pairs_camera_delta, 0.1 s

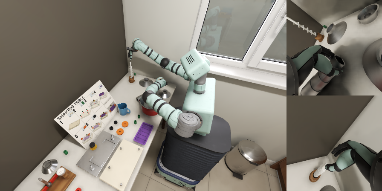R -128 -364 1287, -26 75 61, -25 -66 71, 38, tips 12 14 105, 18 64 106, 3 65 105. L 89 -34 1303, -5 76 65, 62 54 -57, 33, tips 13 -16 104, 17 -61 105, 3 -62 105. Base. Camera 898, 0 -73 -69

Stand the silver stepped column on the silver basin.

R: position x=+0 y=+0 z=+0 grip=+1 thumb thumb_x=+0 thumb_y=+0 thumb_z=+0 index index_x=+0 index_y=+1 index_z=+0 middle middle_x=-1 middle_y=-1 middle_z=+0 | L: position x=-4 y=-13 z=-17 rotation rx=+1.5 ry=+1.4 rz=-1.4 grip=-15 thumb thumb_x=+1 thumb_y=-19 thumb_z=-4 index index_x=+0 index_y=+12 index_z=-3 middle middle_x=+0 middle_y=+7 middle_z=-2 | base forward=+0 left=+0 turn_left=+0.0
